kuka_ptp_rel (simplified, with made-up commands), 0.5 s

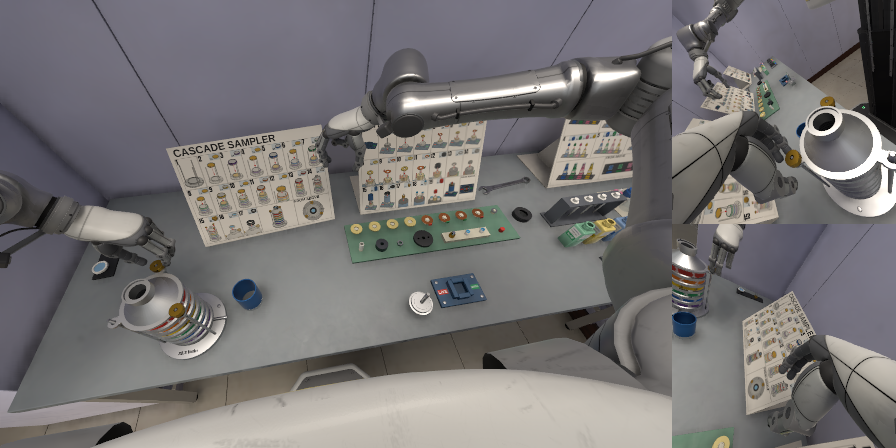R joints 79 63 -80 122 76 -44 21, 600 -100 1072, 0 0 -100, 51 86 0, 57, tips 13 14 134, 25 88 136, 7 88 135, -11 44 71. L joints 14 80 -15 128 109 -68 -48, 438 333 1008, 0 -1 -100, -3 100 -1, 31, tips 15 -28 134, 26 -77 136, 7 -74 135, -11 -44 71. Torso joints 794. Base. Camera 127 -11 1483, 58 -9 -81, -16 -99 0

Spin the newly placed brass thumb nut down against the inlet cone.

R: PTP_REL {A1 -0.01, A2 -0.07, A3 -0.02, A4 -0.22, A5 0.18, A6 0.05, A7 -0.22}
R: GRIP(57.3)
L: PTP_REL {A1 -0.09, A2 -0.28, A3 -1.13, A4 5.20, A5 -2.94, A6 1.80, A7 4.77}
L: GRIP(28.6)
L: SET_index({index_x 0.2, index_y 1.5, index_z 0.2})
